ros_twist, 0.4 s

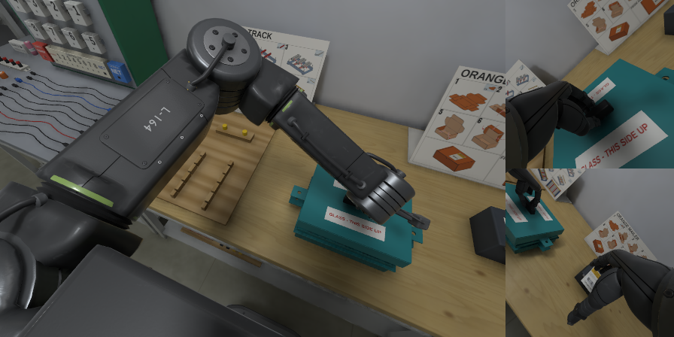R 356 -423 243, 0 0 -100, 97 25 0, 81, tips 13 -10 103, 18 89 104, 3 90 105, -11 90 102, -24 88 86. L 459 -102 124, 3 -4 -100, -100 4 -3, 9, tips 13 -28 104, 20 -49 105, 5 -49 105, -9 -36 47, -18 -35 43. Base. Head 23 52. Camera 122 27 586, 56 24 -79, 39 -92 0

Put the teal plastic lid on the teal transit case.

right_twist: {linear: {x: 0.000, y: 0.000, z: 0.000}, angular: {x: 0.00, y: 0.00, z: 0.00}}
right_gripper: {position: 0.081}
right_thumb: {thumb_x: 0.000, thumb_y: 0.000, thumb_z: 0.000}
right_index: {index_x: 0.000, index_y: 0.000, index_z: 0.000}
right_middle: {middle_x: 0.000, middle_y: 0.000, middle_z: 0.000}
right_ring: {ring_x: 0.000, ring_y: 0.000, ring_z: 0.000}
right_little: {little_x: 0.000, little_y: 0.000, little_z: 0.000}
left_twist: {linear: {x: 0.000, y: 0.004, z: -0.028}, angular: {x: 0.00, y: 0.00, z: 0.00}}
left_gripper: {position: 0.000}
left_thumb: {thumb_x: 0.000, thumb_y: 0.000, thumb_z: 0.000}
left_index: {index_x: 0.000, index_y: 0.000, index_z: 0.000}
left_middle: {middle_x: 0.000, middle_y: 0.000, middle_z: 0.000}
left_ring: {ring_x: 0.000, ring_y: 0.000, ring_z: 0.000}
left_little: {little_x: 0.000, little_y: 0.000, little_z: 0.000}
cmd_vel: {linear: {x: 0.000, y: 0.000}, angular: {z: 0.000}}
head: {pan: 0.00, tilt: 0.00}
